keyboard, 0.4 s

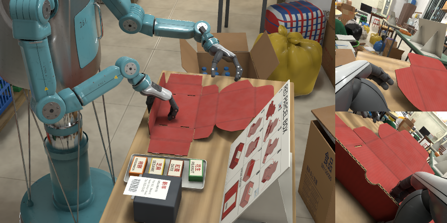R -22 1003 1489, 2 100 0, 100 -2 -5, 42, tips 15 19 124, 21 75 125, 4 75 125. L 214 969 1704, -12 50 -86, -99 -9 9, 72, tips 15 -3 125, 21 -91 126, 4 -91 125. Base. Camera 1020, 0 55 83, 100 0 0

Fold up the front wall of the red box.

R> middle 0 0 1 L> d17 f12 s6 k4 q6 j4
